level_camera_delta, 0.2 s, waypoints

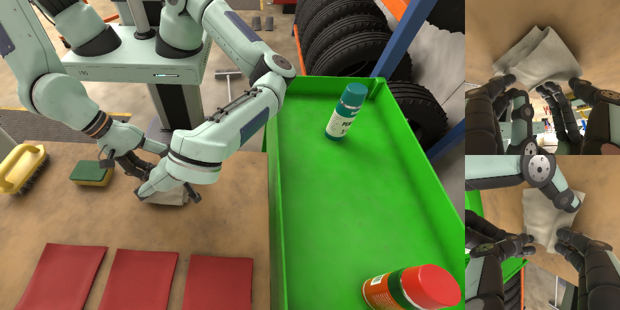R -200 503 334, 50 87 -2, -87 50 3, 50, tips 0 -37 176, 15 35 178, -15 35 178. L -194 509 312, -47 81 35, -68 -7 -73, 99, tips 0 62 177, 15 -60 178, -15 -60 178. Camera 1345, -2 80 60, 100 2 0

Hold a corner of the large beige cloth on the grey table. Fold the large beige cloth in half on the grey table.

R500500500500500500499t500500500i500500500m500501500 L504500501500500500501t500500500i500500500m500500500
